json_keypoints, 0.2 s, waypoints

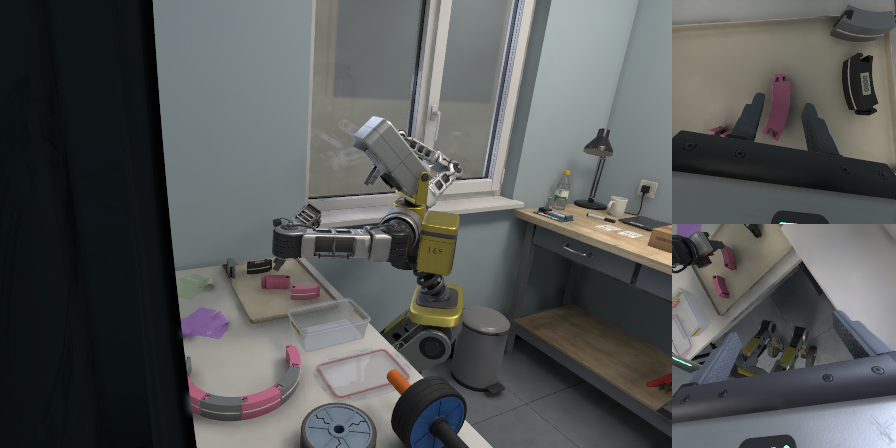R 240 -267 329, 38 40 -83, 37 -89 -26, 110. L 450 135 93, 46 22 -86, 42 -91 0, 46. Base. Camera -124 1368 705, 27 -91 -32, -95 -31 6
{"right": {"points": [193.6, -315.1, 428.9, 215.8, -208.7, 346.4, 263.4, -324.7, 312.1]}, "left": {"points": [394.7, 108.8, 196.4, 464.2, 104.9, 93.3, 436.7, 164.6, 93.4]}, "base": [0.0, 0.0, 0.000]}

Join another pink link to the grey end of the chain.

{"right": {"points": [193.7, -315.0, 429.2, 215.9, -208.6, 346.7, 263.5, -324.6, 312.4]}, "left": {"points": [394.6, 108.8, 189.4, 464.2, 105.0, 86.4, 436.6, 164.6, 86.4]}, "base": [-0.2, 0.0, 0.000]}
